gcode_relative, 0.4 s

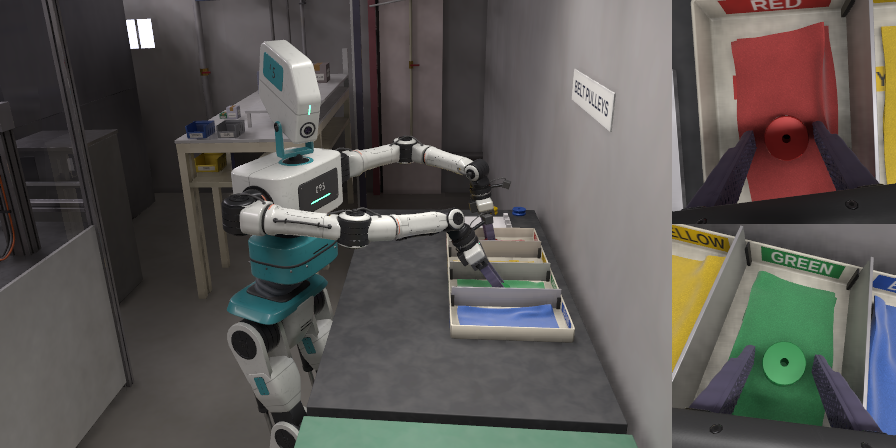R 632 175 24, 50 28 -82, 49 -87 0, 70. L 497 488 22, 18 10 -98, 47 -88 0, 70. Base. Camera 1093 -1391 844, -51 78 -36, 85 53 -5

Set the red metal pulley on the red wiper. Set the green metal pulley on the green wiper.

T1 G91 G1 X-1.7 Y-1.0 Z22.1
T2 G91 G1 X0.0 Y0.3 Z22.7 A0.0 B0.0 C0.0 S70.2
